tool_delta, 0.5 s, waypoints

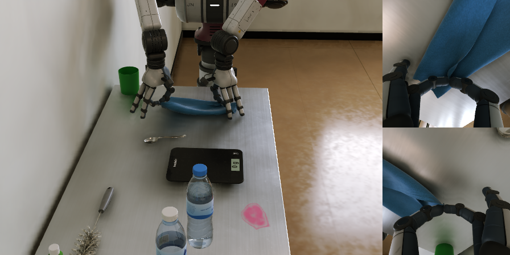R -121 802 1504, 1 100 1, -79 1 -61, 0, tips 0 -14 128, 23 78 145, 0 2 130, -23 89 140. L 102 834 1562, -1 100 1, -52 -1 85, 0, tips 0 14 129, 23 -78 145, 0 -2 130, -23 -87 141. Camera 1748, -1 51 86, 100 1 0

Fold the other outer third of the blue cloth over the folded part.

R465460484500500500501t500506497i500500500m500490494r500500500 L485486501500500500501t500493497i500500500m500509494r500498498
